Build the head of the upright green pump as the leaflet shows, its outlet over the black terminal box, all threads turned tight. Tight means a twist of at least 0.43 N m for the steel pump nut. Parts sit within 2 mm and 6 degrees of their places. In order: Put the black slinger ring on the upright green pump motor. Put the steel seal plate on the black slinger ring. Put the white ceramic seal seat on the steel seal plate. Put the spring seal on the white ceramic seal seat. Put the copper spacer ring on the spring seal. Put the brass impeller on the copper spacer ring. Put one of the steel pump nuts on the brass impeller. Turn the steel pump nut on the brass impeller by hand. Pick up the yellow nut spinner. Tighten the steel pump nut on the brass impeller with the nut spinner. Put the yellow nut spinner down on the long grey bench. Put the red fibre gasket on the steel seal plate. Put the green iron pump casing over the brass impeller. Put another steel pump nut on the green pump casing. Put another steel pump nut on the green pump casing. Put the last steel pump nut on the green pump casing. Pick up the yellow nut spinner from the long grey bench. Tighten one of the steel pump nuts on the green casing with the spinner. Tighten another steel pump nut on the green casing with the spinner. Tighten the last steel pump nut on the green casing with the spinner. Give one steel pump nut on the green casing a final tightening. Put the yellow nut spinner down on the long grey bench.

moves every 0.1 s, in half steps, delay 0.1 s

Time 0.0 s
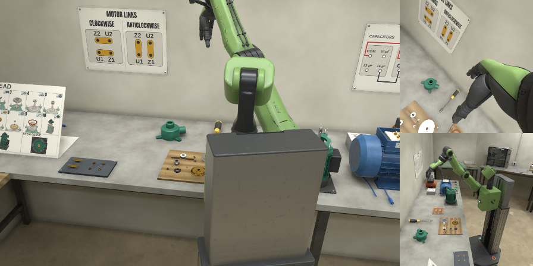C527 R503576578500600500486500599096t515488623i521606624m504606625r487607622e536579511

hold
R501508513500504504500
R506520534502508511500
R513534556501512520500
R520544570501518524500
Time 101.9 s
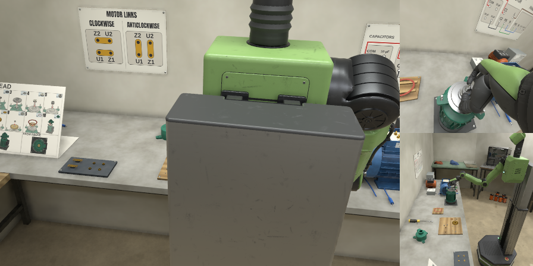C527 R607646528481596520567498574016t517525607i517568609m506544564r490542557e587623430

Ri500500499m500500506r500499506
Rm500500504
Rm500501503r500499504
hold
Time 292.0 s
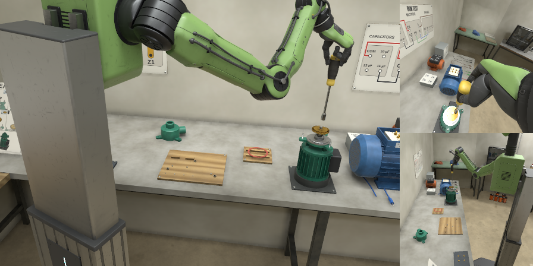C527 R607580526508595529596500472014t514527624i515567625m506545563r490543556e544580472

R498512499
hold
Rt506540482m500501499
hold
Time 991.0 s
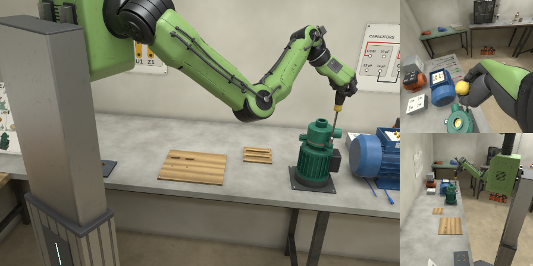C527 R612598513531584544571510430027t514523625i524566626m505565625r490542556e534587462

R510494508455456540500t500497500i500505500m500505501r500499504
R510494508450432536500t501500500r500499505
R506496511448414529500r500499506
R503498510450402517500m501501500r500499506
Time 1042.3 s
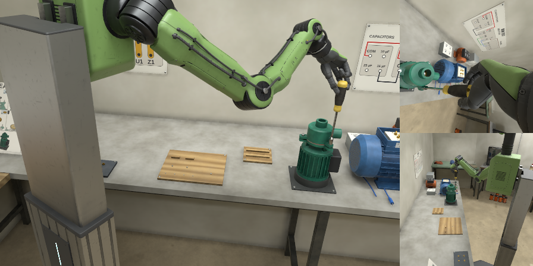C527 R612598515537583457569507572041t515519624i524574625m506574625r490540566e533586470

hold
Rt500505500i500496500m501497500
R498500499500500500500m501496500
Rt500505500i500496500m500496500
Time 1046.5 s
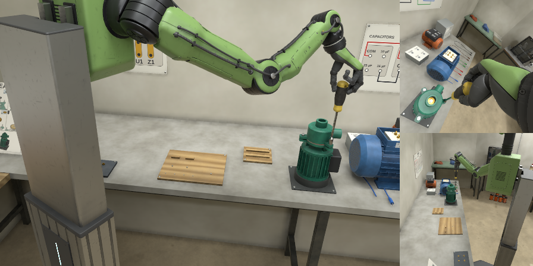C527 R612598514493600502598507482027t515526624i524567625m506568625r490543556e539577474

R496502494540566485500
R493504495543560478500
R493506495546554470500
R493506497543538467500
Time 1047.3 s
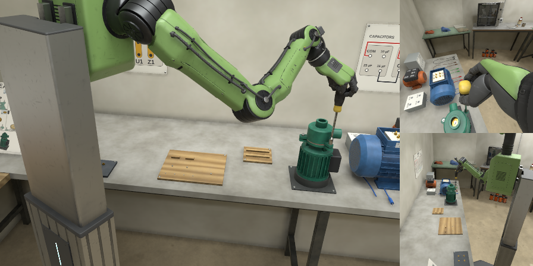C527 R612598513533583545574507433027t515526624i524566625m507568625r490543556e533589458

hold
Rt503516496i499494499m499493499
R499502502t501505499i500498500m500498500
Rt500499500i500501500m500501500
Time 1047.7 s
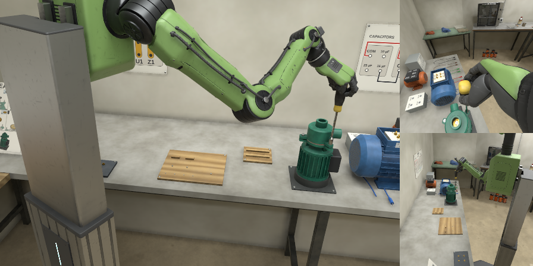C527 R612598513533583545574507433028t515525624i524567625m506569625r490543556e533589458

Rt500498500i500502500m500502500
Rt500497500i500503500m500503500
Rt500496500i500504500m500504500
Rt500495500i500505500m500505500r500498504
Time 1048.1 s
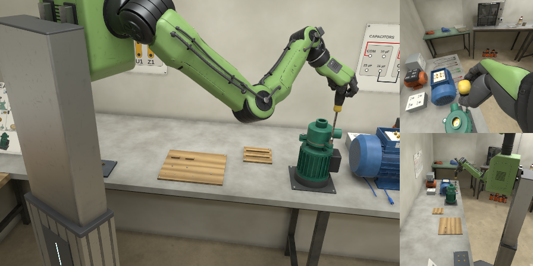C527 R612599513533583545574507433033t515522625i524569625m506571625r490543556e532590458

Rt500497500m500503500r500497506
Ri499503500r500498507
Rr500499506
hold
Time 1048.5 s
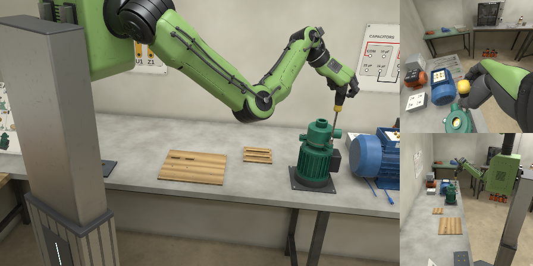C527 R612599513533583546574507433041t515519625i524574625m506575625r490540563e532590458

hold
hold
hold
Rr500500501
hold
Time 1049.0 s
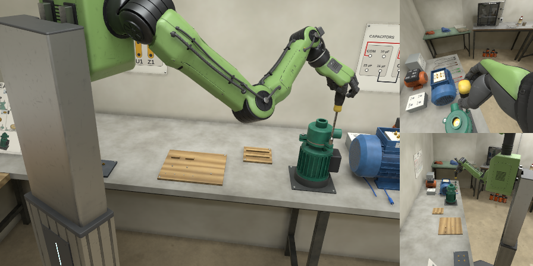C527 R612598513533583546574507433041t515519625i523575625m506575625r490540565e532590458

R500498500
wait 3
R500500500497500503500
R502498501490498509500
R503498503480490518500
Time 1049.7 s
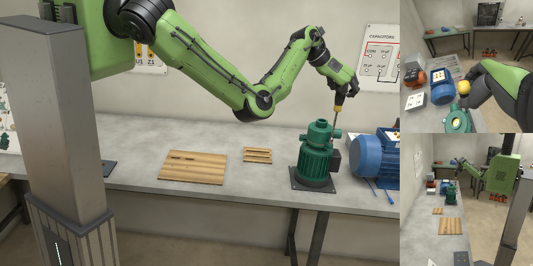C527 R612598513532584544574507433041t515519625i523575625m506575625r490540566e533589458

R506496507471480525500
R509496510461462530500
R510494508452442531500
R505496508452430524500
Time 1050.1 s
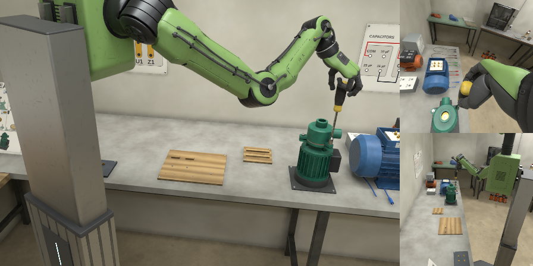C527 R613598514508596527585508447041t515519625i523575625m506575625r490540566e536583467

R503498508455422517500
R501498509456418509500
R499498508456418503500
R495502509456418496500
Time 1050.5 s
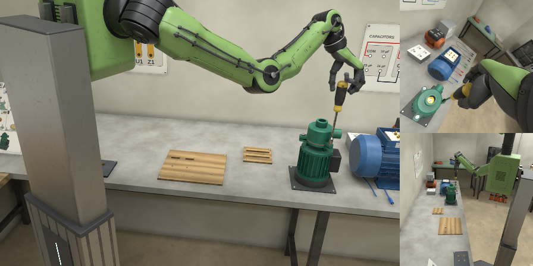C527 R613598514493599488600508505041t515519625i523575625m506575625r490540566e539576475

R492502510457418490500
R490502509458420482500
R491502507460424476500
R490504503466438476500
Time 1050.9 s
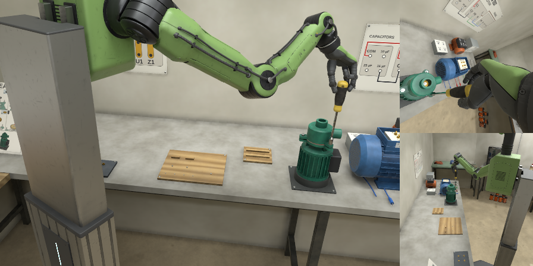C527 R612598515519590461582507556041t515519625i523575625m506575625r490540566e536582473

R493504502476456480500
R496502500487476489500
hold
hold
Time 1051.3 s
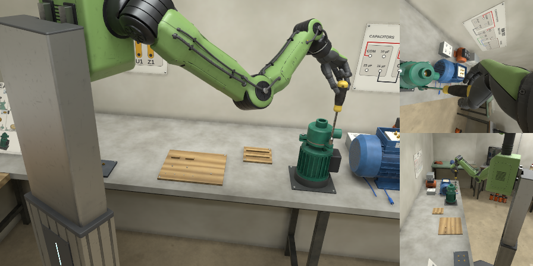C527 R612598515536583457569507572041t515519625i523575625m506575625r490540566e533586470

R499500502500500500500
Rt500505500i500496500m500496500
Ri500495500
R500500500t500505500i500495500m500495500
Rt500505500i500495500m500495500
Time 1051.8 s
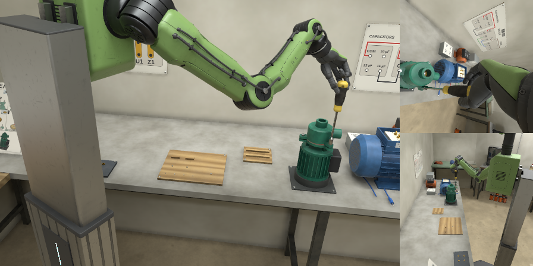C527 R612598515537583457569507572035t515522625i523571625m506572625r490540566e533586470

Rt500505500i500495500m500496500
Rt500500499i500495500m500501500
Rt500502500i500499500m500499500
Rt501510498i500497499m500496499r500500499
Rt501518496i499494498m500492498r500500497
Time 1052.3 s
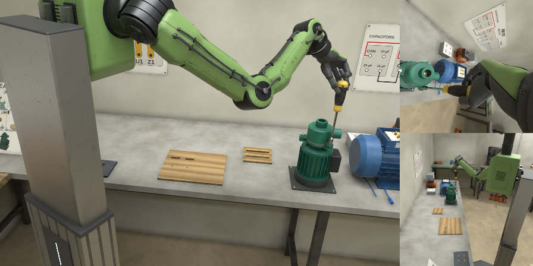C527 R612598515536583457569507572029t515524625i523567626m506569625r490540566e533586470

Rt501516496i499493498
Ri499492498r500500497
Rt501515496m499492497r500500497
hold
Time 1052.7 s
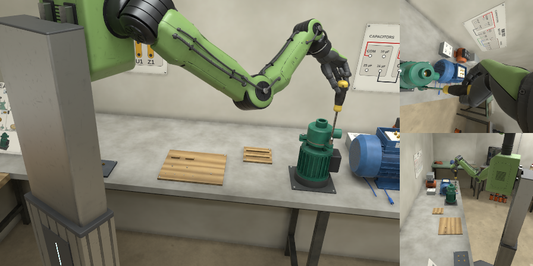C527 R612598515536583457569507572026t515527624i524566625m507569625r490540563e533586470

Rt501516496i499491498r500500497
Rr500501497
R500498500502502501500t501517495m500492497
R502498501504510506500r500501497
R503498499511520511500t502518495i499491497m500491497r500501498
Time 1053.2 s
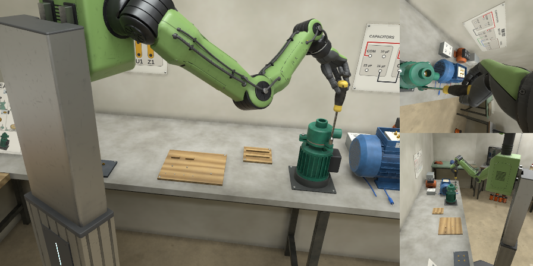C527 R612598515536583457570507571026t515527624i524566626m506568625r490541559e533586470

R506498496524544520500
R508496495536566524500i499490497r500501499
R511496494542578525500r500501499
R509498493540578518500t502519494r500501499
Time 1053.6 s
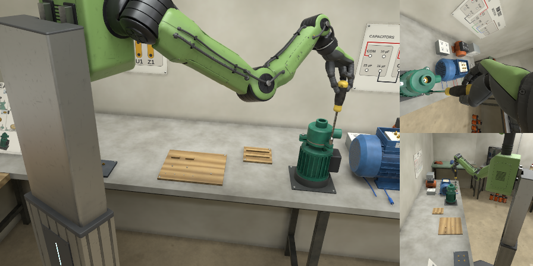C527 R612598515513592464587507549025t515527624i524566625m506568625r490542557e536581474

R505498493534568511500t502520494
R500498494526550504500
R499498497515528501500t505520494m500491498
hold
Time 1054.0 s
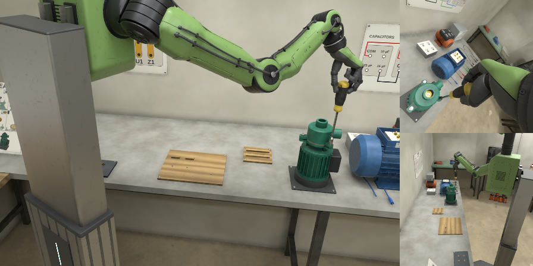C527 R613598514493599487599508506025t511527624i524565625m506568624r490543556e539576475

hold
Rt509520494i498491497
hold
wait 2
R497498501t510521494m499490497
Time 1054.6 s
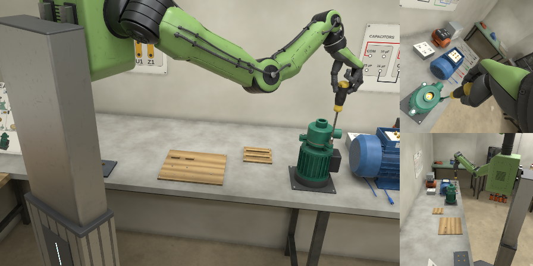C527 R613598514492599489600508503025t512527624i524565625m507568625r490543556e539576475

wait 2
R498498499
Rt507513497i498494498m500494498
Rt501502500i500499500m500499500
Rt500499500i500501500m500501500
Rt500498500i500503500m500502500
Rt501497500i500504500m500504500
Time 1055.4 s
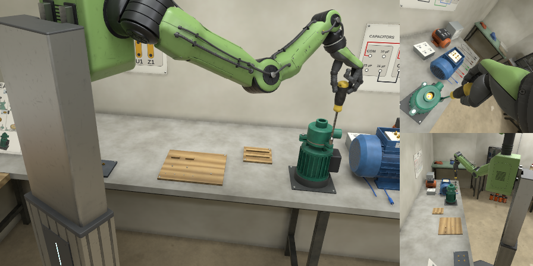C527 R612598514492599490600508503027t511525625i525566625m506569625r490543556e539576475

Rt501495500i500506500m500505500r500499502
Rt502496500r500499505
Rt503498500i499503500m500500501r500497506
Rr500498506
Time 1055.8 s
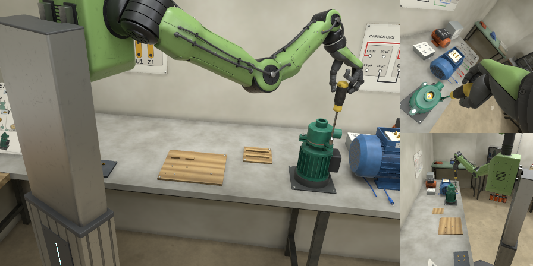C527 R612598514492599490600509502037t512521624i525572625m506574625r490542558e539576475

Rr500499505
Rm500499500r500500504
hold
hold
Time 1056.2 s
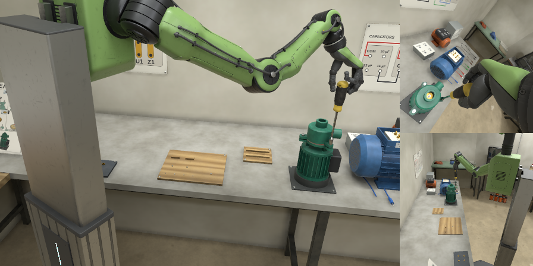C527 R612598514492599490600509502038t514520624i524573625m506573626r490540565e539576475

hold
hold
R500500500
R500502500
hold
R500500500
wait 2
R500500500498496499500
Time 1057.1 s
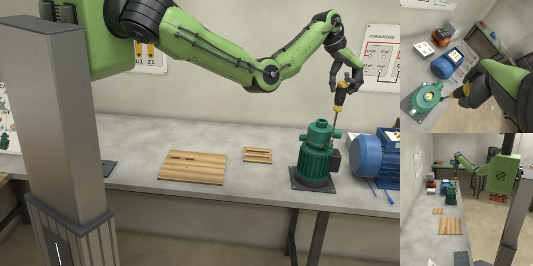C527 R613598514492599490600509502037t514520624i524573625m506573626r490540566e539576475

R500500500496490499500
R499500502491480495500
R497500501486468492500
R497500503481462488500
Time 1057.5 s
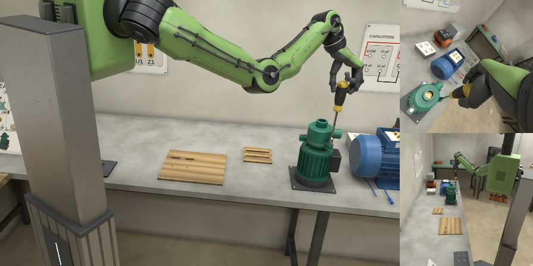C527 R613598514494599486599507509037t514520624i524573625m506573626r490540566e539577475

R497498503481460488500
R494500504482464487500
R494500504483468487500
R497502503488478491500
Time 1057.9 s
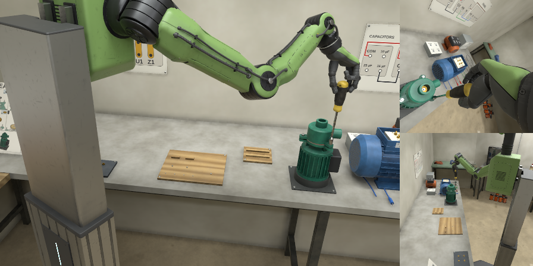C527 R613598514509596473594502535037t514520624i524573625m506573626r490540566e537581473

hold
hold
hold
hold
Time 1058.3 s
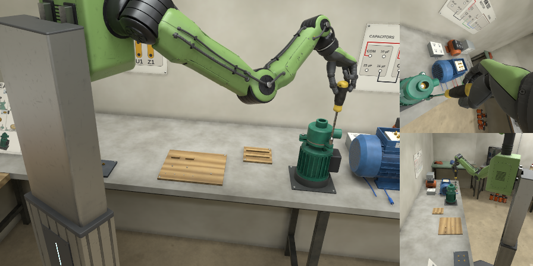C527 R613598514515594469590500544037t514520624i524573625m506573626r490540566e536582472

Rt501505500i500495500m500494500
hold
Rt500505500i500495500m500494500
Rt500505500i500495500m500494500
Rt500499500i500495500m500499500
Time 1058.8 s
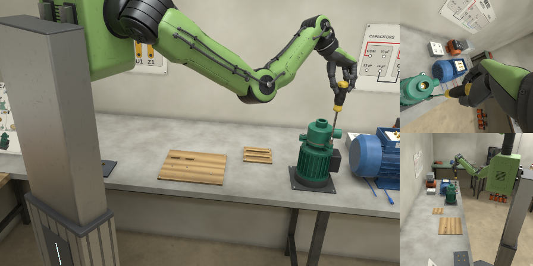C527 R613598514515594469590500544028t515524625i524568625m506568626r490540566e536582472

Rt500499500i500495500m500500499
Rt501508498i500498499m500496498
Rt502525493i499492497m499488496r500501498
Rt503534488i498488495m499484494r500500497
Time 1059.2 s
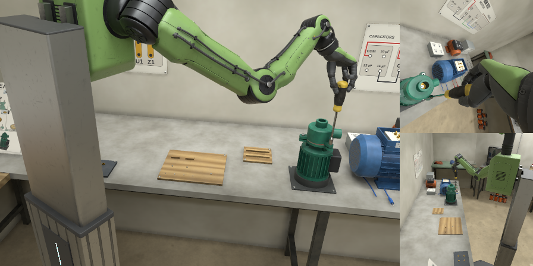C527 R613598514515594469590500544026t515525624i524564625m506566625r490540566e536582472

Rt503531489i498486496
R498500499502502501500i498486495m500484493r500500497
R500500500506508502500t503531488r500500497
R501500498509516504500t503532488i497485495m500483493
